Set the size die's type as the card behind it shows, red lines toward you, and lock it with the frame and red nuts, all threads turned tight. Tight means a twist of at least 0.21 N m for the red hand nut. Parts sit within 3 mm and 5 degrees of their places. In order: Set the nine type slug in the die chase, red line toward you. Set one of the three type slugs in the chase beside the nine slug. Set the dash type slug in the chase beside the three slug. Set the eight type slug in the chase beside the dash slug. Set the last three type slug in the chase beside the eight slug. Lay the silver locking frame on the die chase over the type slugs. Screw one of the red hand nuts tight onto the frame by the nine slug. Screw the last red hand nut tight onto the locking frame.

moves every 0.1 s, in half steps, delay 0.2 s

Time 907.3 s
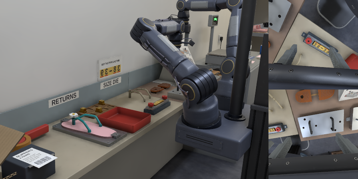C516 R570568715500600500559500581110e629505663 L554593657500600500495500400080e511535591

hold
hold
hold
hold
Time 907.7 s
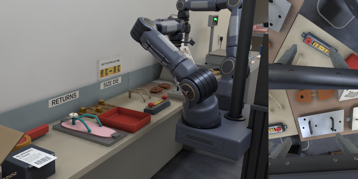C516 R570568715500600500559500581110e629505663 L554593657500600499495499400080e511535591

hold
hold
hold
hold
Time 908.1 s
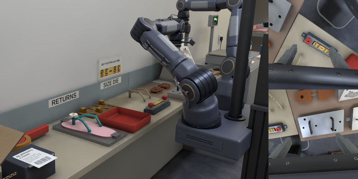C516 R570568715500600500559500581110e629505663 L554593657500600499495499400080e512535591

done
